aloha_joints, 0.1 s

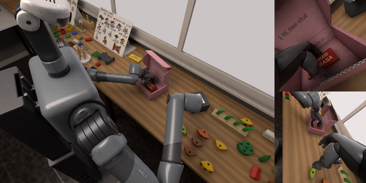R joints 15 57 -22 128 68 -73 -12, 476 -173 985, -3 -7 -100, 48 87 -7, 67, tips 17 5 124, 27 88 125, 6 89 125, -16 89 121. L joints 6 27 -35 102 -1 -61 49, 549 161 822, 3 -4 -100, -100 -5 -3, 57, tips 17 -10 124, 27 -84 125, 6 -83 124, -16 -82 121. Torso joints 727. Base. Camera 78 -450 1710, 32 53 -79, 86 -52 0
[0.111, 0.479, -0.617, 1.778, -0.011, -1.060, 0.860, 0.60, 0.017, -0.010, 0.124, 0.027, -0.084, 0.125, 0.006, -0.083, 0.124, -0.016, -0.082, 0.121, 0.258, 0.994, -0.380, 2.238, 1.188, -1.272, -0.214, 0.70, 0.017, 0.005, 0.124, 0.027, 0.088, 0.125, 0.006, 0.089, 0.125, -0.016, 0.089, 0.121, 0.727, 0.000, 0.000, 0.000]

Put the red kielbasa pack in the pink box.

[0.112, 0.479, -0.617, 1.777, -0.010, -1.060, 0.860, 0.79, 0.017, 0.001, 0.124, 0.028, -0.094, 0.125, 0.006, -0.094, 0.124, -0.017, -0.095, 0.121, 0.258, 0.994, -0.380, 2.237, 1.188, -1.272, -0.214, 0.70, 0.017, 0.005, 0.124, 0.028, 0.089, 0.125, 0.006, 0.089, 0.125, -0.016, 0.089, 0.121, 0.727, 0.000, 0.000, 0.000]
